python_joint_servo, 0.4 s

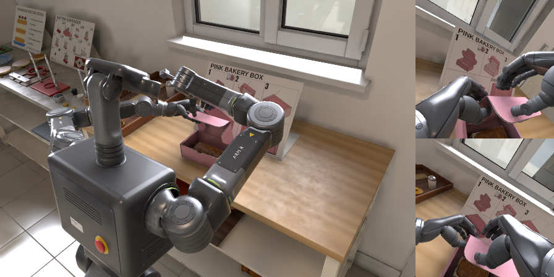R joints 113 4 -84 91 62 -84 89, 528 126 196, 7 18 -98, 100 3 8, 42, tips 15 17 125, 21 73 126, 4 74 125, -12 74 121, -27 76 110. L joints 69 66 -63 112 91 -19 57, 547 144 139, 6 -91 -41, -100 -3 -8, 7, tips 14 -34 124, 22 -55 125, 4 -57 124, -13 -59 122, -28 -56 109. Torso joints 174. Base. Camera -248 -557 826, 61 52 -60, 61 -79 -6
right.servo_j([1.977, 0.078, -1.470, 1.590, 1.088, -1.467, 1.552])
right.gripper.move(0.042)
right.move_thumb(0.015, 0.017, 0.125)
right.move_index(0.021, 0.073, 0.126)
right.move_middle(0.004, 0.074, 0.125)
right.move_ring(-0.012, 0.074, 0.121)
right.move_little(-0.027, 0.076, 0.110)
left.servo_j([1.196, 1.144, -1.108, 1.948, 1.594, -0.327, 0.986])
left.gripper.move(0.007)
left.move_thumb(0.014, -0.034, 0.124)
left.move_index(0.022, -0.055, 0.125)
left.move_middle(0.004, -0.057, 0.124)
left.move_ring(-0.013, -0.059, 0.122)
left.move_little(-0.028, -0.056, 0.109)
torso.move(0.174)
base.move(0.000, 0.000, 0.000)

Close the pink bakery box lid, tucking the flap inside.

right.servo_j([2.000, 0.074, -1.464, 1.560, 1.124, -1.466, 1.527])
right.gripper.move(0.038)
right.move_thumb(0.014, 0.021, 0.124)
right.move_little(-0.027, 0.076, 0.109)
left.servo_j([1.164, 1.159, -1.116, 1.980, 1.491, -0.250, 1.030])
left.gripper.move(0.039)
left.move_thumb(0.014, -0.016, 0.124)
left.move_index(0.022, -0.076, 0.125)
left.move_middle(0.004, -0.073, 0.124)
left.move_ring(-0.013, -0.073, 0.122)
left.move_little(-0.027, -0.075, 0.109)
torso.move(0.175)
